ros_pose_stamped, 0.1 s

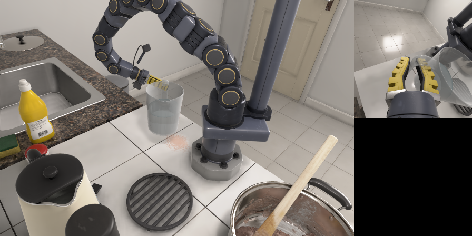R -197 -187 161, -4 91 -40, 94 18 30, 9. Camera 582 -138 608, -80 1 -60, -3 100 5
pose: {position: {x: -0.1971, y: -0.1865, z: 0.1614}, orientation: {x: -0.470, y: -0.693, z: -0.438, w: 0.328}}
gripper: {position: 0.0091}

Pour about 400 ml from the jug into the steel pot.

pose: {position: {x: -0.1591, y: -0.1854, z: 0.1804}, orientation: {x: -0.463, y: -0.695, z: -0.441, w: 0.328}}
gripper: {position: 0.0027}
